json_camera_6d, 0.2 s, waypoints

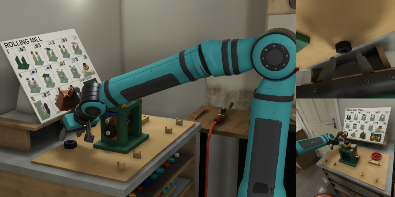R -262 124 1520, -45 54 72, -78 17 -61, 53. Camera 576, 0 -96 -27
{"arm": {"position": [-0.262, 0.124, 1.520], "rotation": [0.446, 0.827, -0.342, -0.775, 0.166, -0.610], "gripper": 0.053}}

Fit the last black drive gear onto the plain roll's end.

{"arm": {"position": [-0.261, 0.139, 1.523], "rotation": [0.447, 0.824, -0.348, -0.783, 0.172, -0.598], "gripper": 0.053}}
